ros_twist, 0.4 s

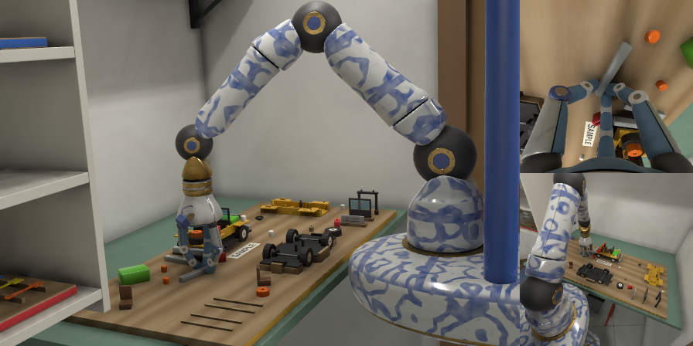R 517 136 31, 0 1 -100, 95 -31 0, 9, tips 0 -21 147, 5 4 147, -9 5 148. Base. Camera -204 1212 471, 46 -86 -20, -89 -46 -6

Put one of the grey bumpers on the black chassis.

twist: {linear: {x: 0.002, y: 0.001, z: 0.017}, angular: {x: 0.00, y: 0.00, z: 0.00}}
gripper: {position: 0.002}
thumb: {thumb_x: 0.000, thumb_y: 0.023, thumb_z: -0.010}
index: {index_x: -0.029, index_y: -0.018, index_z: -0.018}
middle: {middle_x: 0.029, middle_y: -0.017, middle_z: -0.017}
cmd_vel: {linear: {x: 0.000, y: 0.000}, angular: {z: 0.000}}
